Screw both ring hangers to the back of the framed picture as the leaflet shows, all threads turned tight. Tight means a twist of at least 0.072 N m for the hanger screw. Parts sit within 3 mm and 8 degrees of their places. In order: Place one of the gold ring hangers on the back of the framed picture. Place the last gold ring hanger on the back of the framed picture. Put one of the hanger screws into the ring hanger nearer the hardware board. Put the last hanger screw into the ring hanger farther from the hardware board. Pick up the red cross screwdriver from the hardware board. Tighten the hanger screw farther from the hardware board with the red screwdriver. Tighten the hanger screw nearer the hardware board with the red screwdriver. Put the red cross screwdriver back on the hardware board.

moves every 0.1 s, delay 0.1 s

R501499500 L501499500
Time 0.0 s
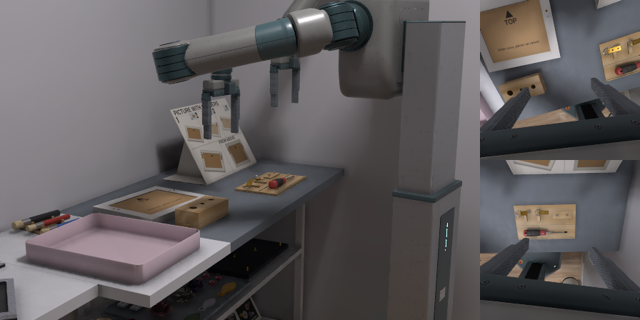C511 R535565831500600500558500581128e588440865 L481580751500600500558500581128e455517671

B498505500
B493517500
R501499497 B488530500
B486535500
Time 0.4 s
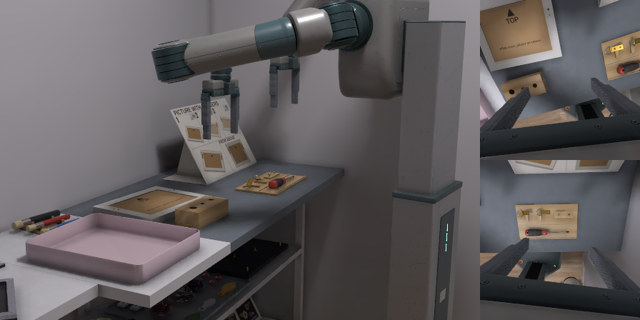C511 R534566826500600499558501581128e586440858 L480580746500600499558501581128e454517664

B488530500
B493517500
B497506495
B497503484
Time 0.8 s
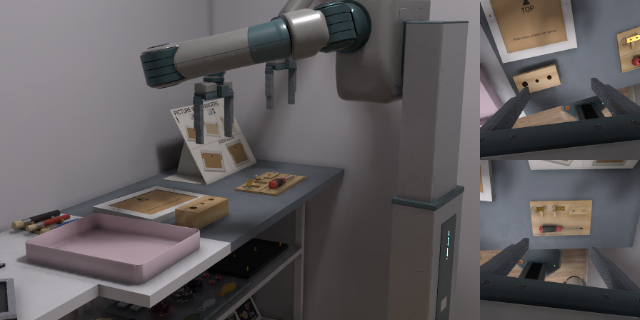C511 R531565813501600501558499581128e585440849 L476580733501600501558499581128e451517655

B495506469
B492510455
B490515444
B487519436
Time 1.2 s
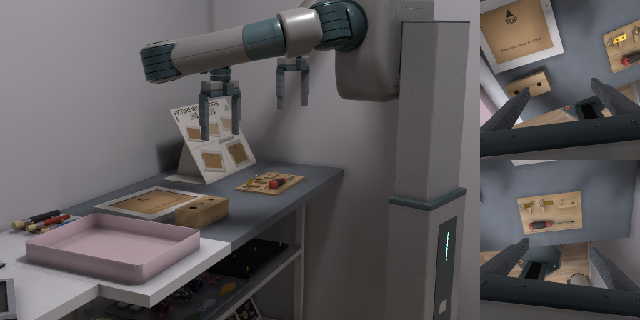C511 R546566819500600499568500573128e603440845 L482580747500600500568500573128e446517670

B486521431
B486520428
L501500502 B488519428
B489518432
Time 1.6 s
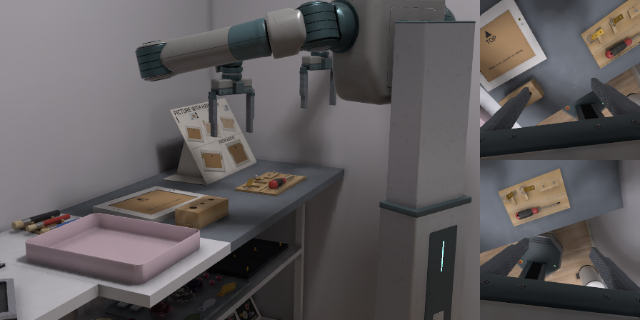C511 R570565817500600500582500557128e632440832 L492580761500600500582500557128e441517694

B490516439
B491513449
B492510462
B495507476
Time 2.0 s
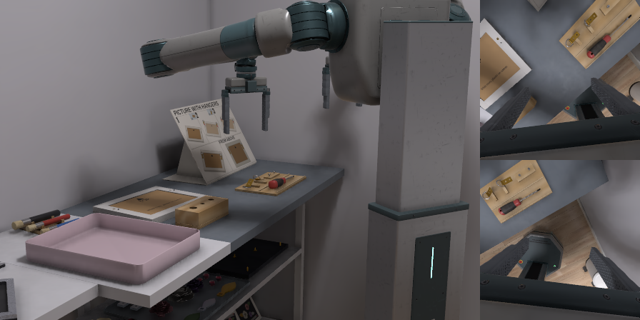C511 R586565815500600500590500544128e648440821 L501580770500600500590500544128e440517710

B498503490
hold
hold
hold
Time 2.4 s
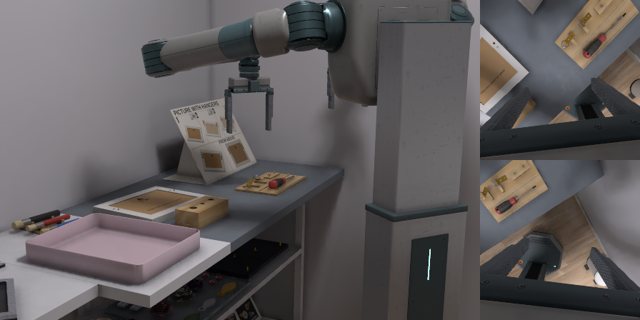C511 R589565814500600500591500541128e652440817 L503580772500600500591500541128e440517715

hold
hold
hold
hold
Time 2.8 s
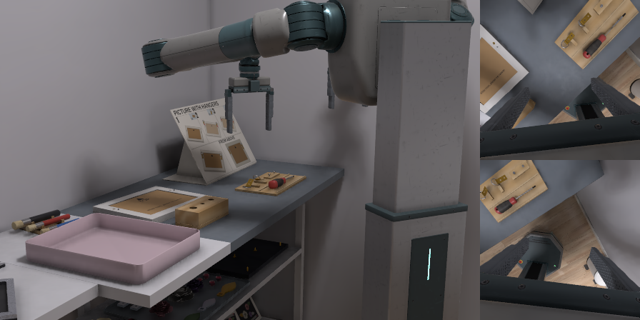C511 R589565814500600500591500542128e652440817 L503580772500600500591500541128e440517715

hold
hold
hold
hold
L501502503500495500500
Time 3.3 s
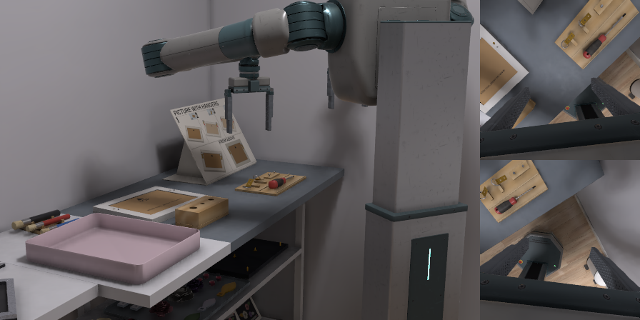C511 R589565814500600500591500541128e652440817 L503580772500600500591500541128e440517715

L502505508501489501460
L504512516502478502460
L505518524502468502460
L507524531503458503460
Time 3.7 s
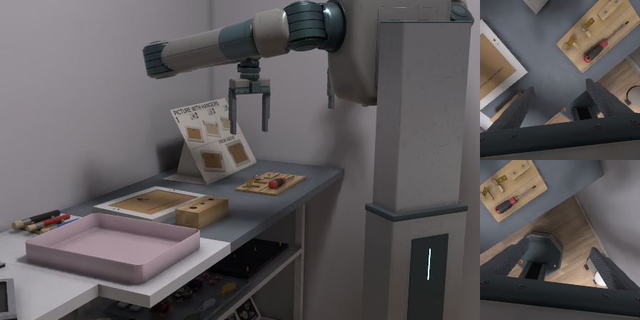C511 R589565814500600500591500541128e652440817 L503583775499600501583500556088e442520718

L507528537503451504461
L508530539503447505500
L507530540503445505500
L507531540503444505500
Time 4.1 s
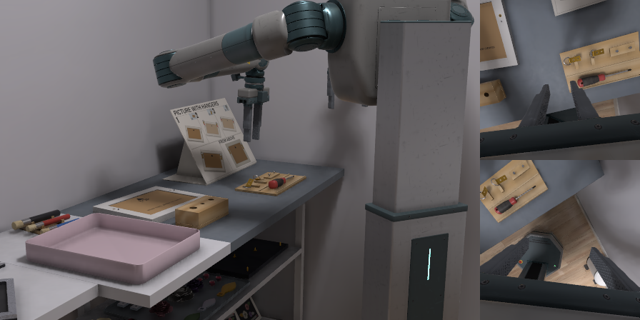C511 R589565814500600500591500541128e652440817 L505591786495600501547501588043e448526726

L508531539502444506500
L508531538501444506500
L508531538500445506500
L508531537499445505500
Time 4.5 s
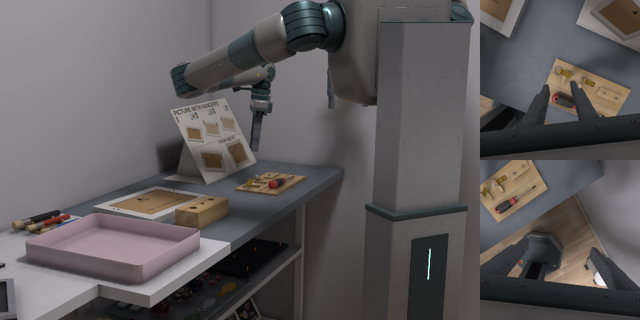C511 R589565814500600500591500541128e652440817 L507602800489599497483501599043e460535737

L508531536498447505500
L508530531498452504500
L507527525499459504500
L505523517499470503500
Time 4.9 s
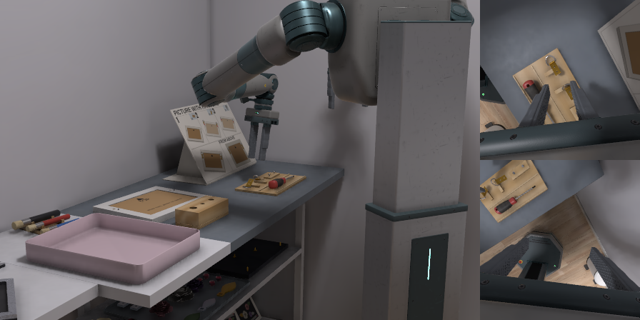C511 R590565814500600500591500541128e652440817 L510614814489598485424502565043e478543750

L502518510500480502500
L500512504500489501500
L500507501
hold
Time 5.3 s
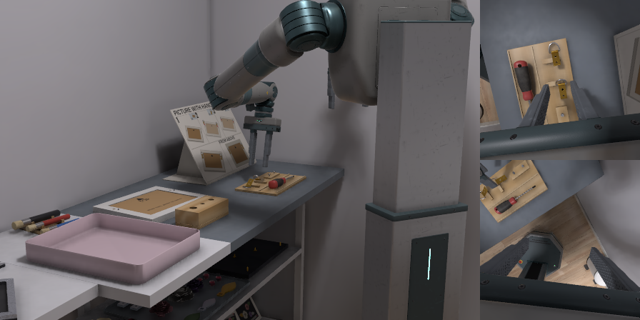C511 R590565814500600500591500542128e652440817 L511620818491598481411500546043e483545753

L500501499501500500500
hold
hold
hold
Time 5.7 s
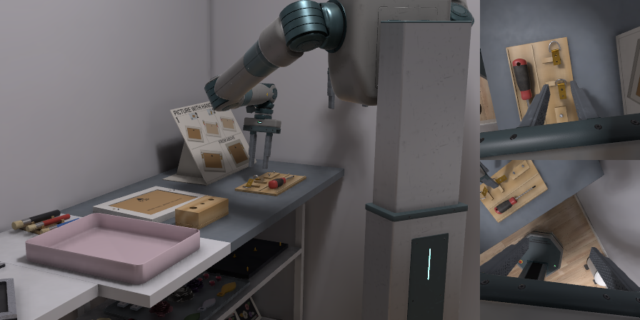C511 R590565814500600500591500542128e652440817 L511621818491598481411500545043e483545752

hold
hold
L500498498
hold
L500498498
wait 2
L499500498
L499503498
L499508498
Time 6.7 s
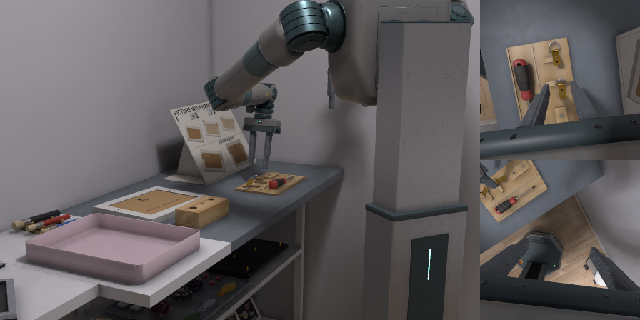C511 R590565814500600500591500541128e652440817 L511621817491598482411500545043e483545752

L499512498
L499514498501500499500
L498515497
L498515496
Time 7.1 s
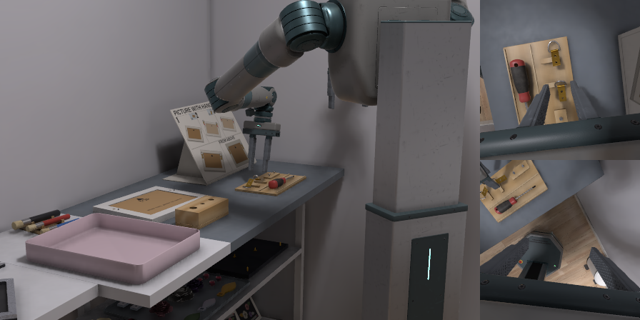C511 R590565814500600500591500541128e652440817 L510625817491598482411500545043e483547751

L498514496
L499511497
L500507498
L500504498
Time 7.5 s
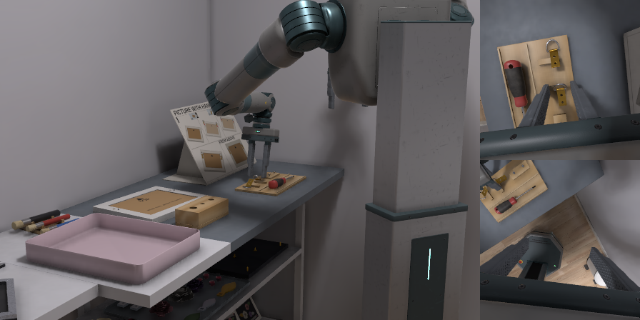C511 R590565814500600500591500541128e652440817 L510630816492598482411500545043e484549750

hold
hold
hold
L500499499500500500460
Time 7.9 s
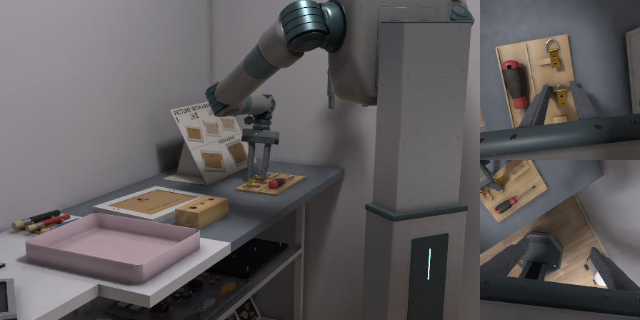C511 R590565814500600500591500541128e652440817 L510631816491598482411500545043e484549750

L500499499500500500460
L500498499500500500462
hold
L500499499
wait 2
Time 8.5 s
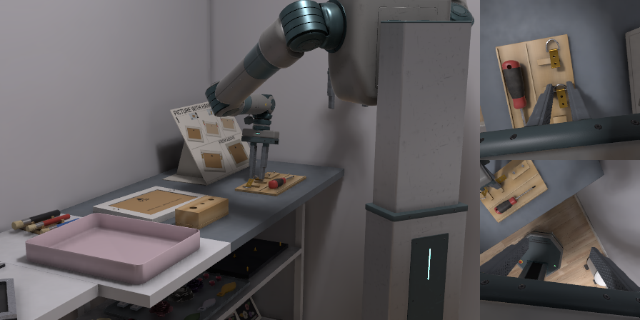C511 R590565814500600500591500541128e652440817 L510631816491598482411500545028e484549750

hold
L500496499
L500493499
L499486498
L497480496500501500500
L490471492501505500500
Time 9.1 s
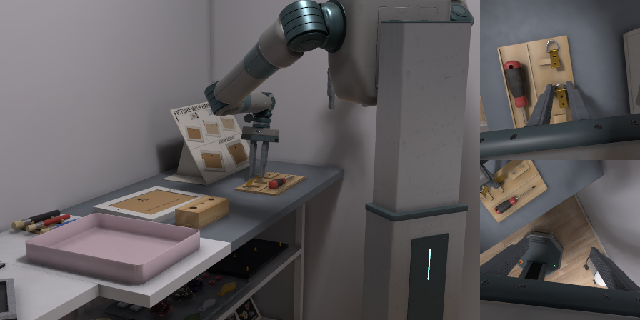C511 R590565814500600500591500541128e652440817 L509627816491598482411500546028e482548750

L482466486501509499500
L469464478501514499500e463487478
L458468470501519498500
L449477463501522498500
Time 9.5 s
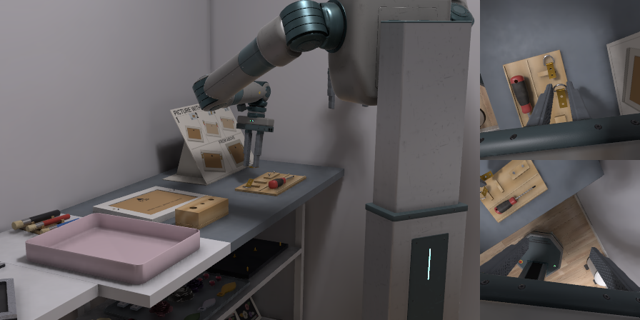C511 R590565814500600500591500542128e652440817 L503617811490598485417500556028e474545746

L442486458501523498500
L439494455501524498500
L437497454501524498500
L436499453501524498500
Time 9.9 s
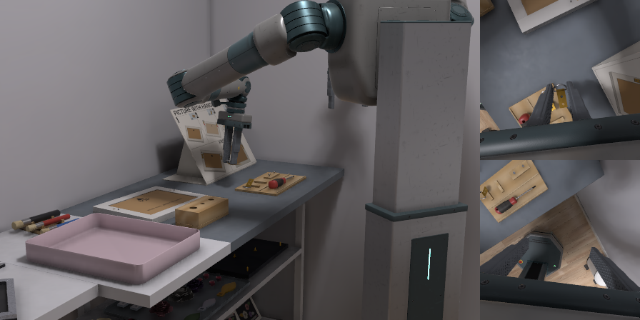C511 R589565814500600500591500542128e652440817 L483613798489599490435500576017e457540730

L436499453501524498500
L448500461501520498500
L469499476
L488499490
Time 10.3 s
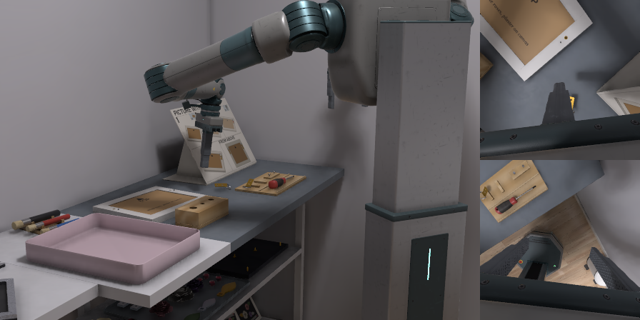C511 R589565814500600500591500541128e653440817 L462613782489599495458500591000e442533706

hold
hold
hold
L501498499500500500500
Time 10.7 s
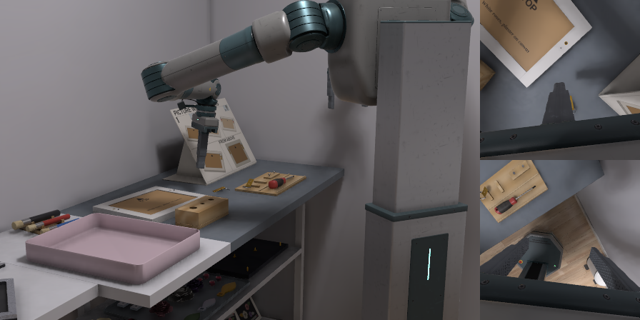C511 R589565814500600500591500541128e652440817 L461613782489599495459500591000e442533705

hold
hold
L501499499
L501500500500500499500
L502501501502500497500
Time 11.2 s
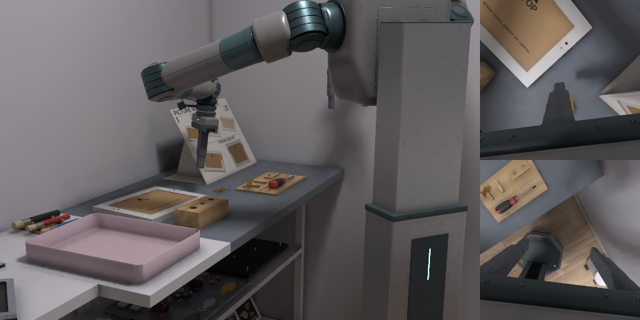C511 R589565814500600500591500542128e652440817 L461613782490599495459500591000e442533705

L504503502504500493534
L506506503506499487500
L509510504508499481500
L510513506511499475500
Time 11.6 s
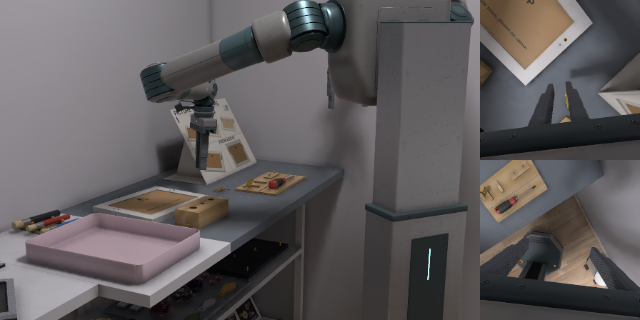C511 R589565814500600500591500542128e652440817 L462614782497600498459500591034e441533703

L511514508513499472500
L512513509514499470500
L511512509514498470500
L511511509515498470500
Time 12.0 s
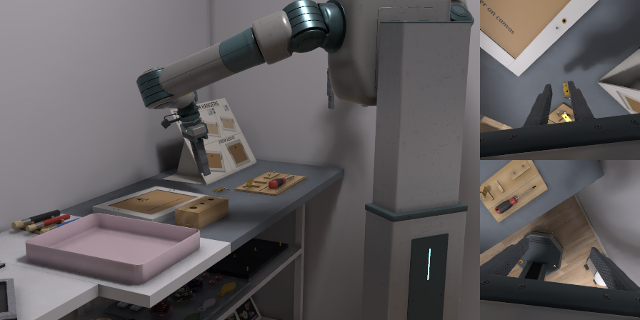C511 R589565814500600500591500541128e652440817 L466620785532594513458501591034e441539692

L511511509515498470500
L510510509515498470500
L510509509515498471500
L510508509514498474500
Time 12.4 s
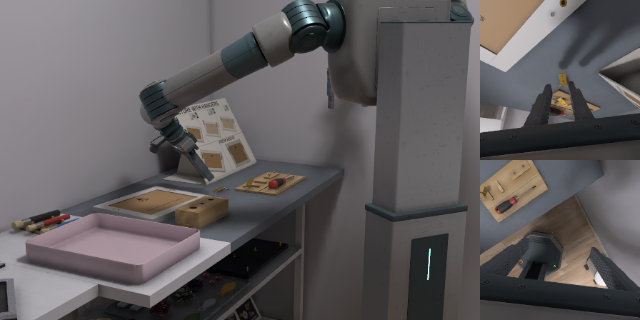C511 R589565814500600500591500541128e652440817 L469623788558577527457501590034e444546690

L511507508512499478500
L510506506509499483500
L509504504506499489500
L507503503
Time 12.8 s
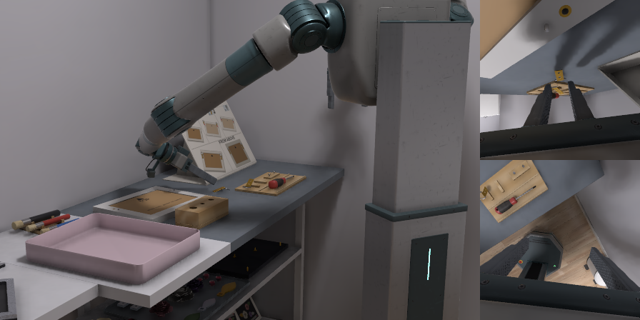C511 R589565814500600500591500541128e652440817 L472627791577551538456500590034e453558694

L505502501501500498500
L504500501
L502499500
hold
